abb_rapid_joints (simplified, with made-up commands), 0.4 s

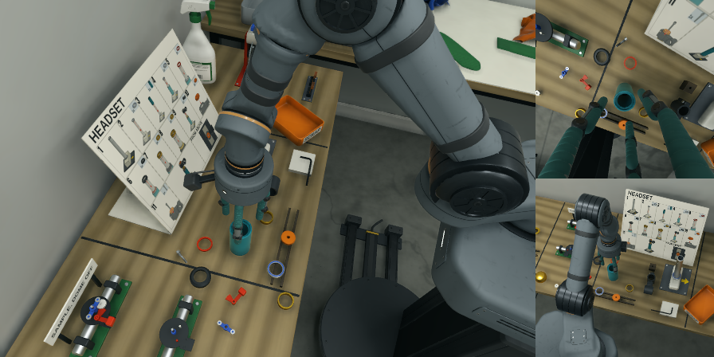R joints -34 25 41 123 -5 18 107, 498 137 124, 0 0 -100, 98 -20 0, 68. Torso joints 815. Base. Camera 341 475 792, 19 -56 -81, -90 -42 8
MoveAbsJ [-34.3,25.1,41.4,123.2,-5.2,17.7,107.1], v10, fine, tool0;
g_MoveTo 67.9;
Set_torso [815.2];
Set_base [0.0,0.0,0.0];

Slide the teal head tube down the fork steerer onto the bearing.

MoveAbsJ [-34.8,25.9,46.8,122.4,-4.2,12.4,108.6], v80, fine, tool0;
g_MoveTo 62.9;
